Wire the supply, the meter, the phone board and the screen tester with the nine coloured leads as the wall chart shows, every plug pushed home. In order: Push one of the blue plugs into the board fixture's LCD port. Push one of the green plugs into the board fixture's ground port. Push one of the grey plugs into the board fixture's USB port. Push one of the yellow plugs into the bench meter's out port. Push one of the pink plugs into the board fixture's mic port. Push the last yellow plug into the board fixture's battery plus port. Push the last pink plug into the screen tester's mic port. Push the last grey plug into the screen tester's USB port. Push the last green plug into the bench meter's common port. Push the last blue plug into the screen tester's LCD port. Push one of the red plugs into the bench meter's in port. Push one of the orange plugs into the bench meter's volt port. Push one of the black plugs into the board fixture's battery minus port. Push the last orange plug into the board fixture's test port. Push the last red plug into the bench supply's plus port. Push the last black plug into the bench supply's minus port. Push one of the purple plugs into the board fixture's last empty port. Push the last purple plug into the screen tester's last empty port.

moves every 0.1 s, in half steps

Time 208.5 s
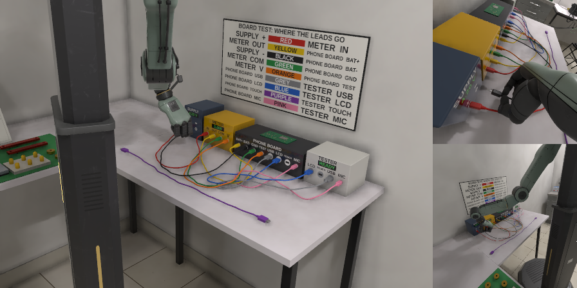C522 R472648648506594533560523424000t522543629i525562631m508553581r487550572e459564569

R515500519485492515500
R515502515485494511500
R511500510492496506500
R508498507
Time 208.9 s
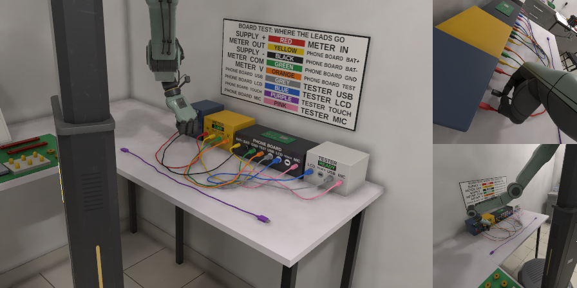C522 R474649651496597524562521425000t522543629i525562631m508553581r487550572e462557578

R506498508
R507498510500500500500
R509498509
R509498511t501505497i501495497
